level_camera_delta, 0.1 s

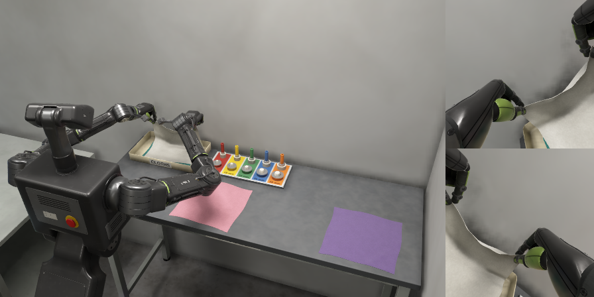R -179 1040 1663, 9 91 40, 20 -41 89, 0, tips 14 44 125, 16 56 127, 6 45 63, -10 43 56, -22 42 51. L -370 1038 1736, 21 91 37, -43 42 -80, 0, tips 15 -44 125, 16 -58 127, 6 -45 63, -10 -43 56, -22 -42 51. Base. Camera 1172, -3 57 82, 100 5 0

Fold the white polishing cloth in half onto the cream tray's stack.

R499506495499500500501t502518493i503482493m500500500r500500500l500500500 L499507495499499500501t502481493i503519493m500500500r500500500l500500500
